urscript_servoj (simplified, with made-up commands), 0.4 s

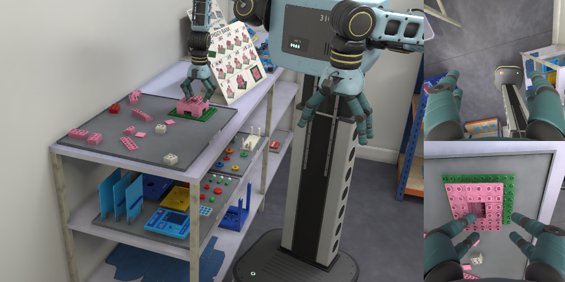R joints 21 135 -106 137 61 -8 -85, 58 -459 85, 4 1 -100, -22 98 0, 53, tips 19 -36 126, 19 34 125, -19 34 125, -19 -34 125. L joints 106 48 -94 91 -79 98 -47, 505 236 328, 0 0 -100, 0 -100 0, 112, tips 19 66 131, 19 -66 131, -19 -66 131, -19 66 131. Torso joints 757. Base. Camera 1358 523 728, -73 -51 -45, -58 81 2
right: servoj([0.3641, 2.3613, -1.8495, 2.3958, 1.0671, -0.1445, -1.4834])
right: rq_move(133)
right: set_thumb([0.019, -0.036, 0.126])
right: set_index([0.019, 0.034, 0.125])
right: set_middle([-0.019, 0.034, 0.125])
right: set_ring([-0.019, -0.034, 0.125])
left: servoj([1.8553, 0.8432, -1.6377, 1.5895, -1.3773, 1.7127, -0.8160])
left: rq_move(0)
left: set_thumb([0.019, 0.066, 0.131])
left: set_index([0.019, -0.066, 0.131])
left: set_middle([-0.019, -0.066, 0.131])
left: set_ring([-0.019, 0.066, 0.131])
set_torso([0.757])
set_base([0.000, 0.000, 0.0000])

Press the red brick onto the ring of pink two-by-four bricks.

right: servoj([0.3651, 2.3608, -1.8498, 2.3957, 1.0667, -0.1454, -1.4830])
right: rq_move(0)
right: set_thumb([0.019, -0.066, 0.131])
right: set_index([0.019, 0.066, 0.131])
right: set_middle([-0.019, 0.066, 0.131])
right: set_ring([-0.019, -0.066, 0.131])
set_base([0.000, 0.000, 0.0003])
